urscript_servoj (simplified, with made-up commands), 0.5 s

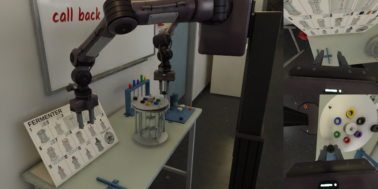R joints 86 28 -118 115 -64 -16 -106, 338 -91 263, 0 -1 -100, 98 18 0, 24. L joints 88 43 -124 71 -55 10 -76, 536 350 239, 0 0 -100, -29 -96 0, 44. Torso joints 940. Base. Camera -51 1050 691, 39 -85 -34, -91 -41 -2
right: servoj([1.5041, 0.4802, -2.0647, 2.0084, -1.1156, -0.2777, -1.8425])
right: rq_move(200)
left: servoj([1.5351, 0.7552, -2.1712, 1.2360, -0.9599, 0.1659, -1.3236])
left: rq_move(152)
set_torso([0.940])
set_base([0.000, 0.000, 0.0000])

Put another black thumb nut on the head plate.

right: servoj([1.5018, 0.4744, -2.0654, 2.0120, -1.1176, -0.2812, -1.8420])
right: rq_move(255)
set_base([0.000, 0.000, -0.0004])
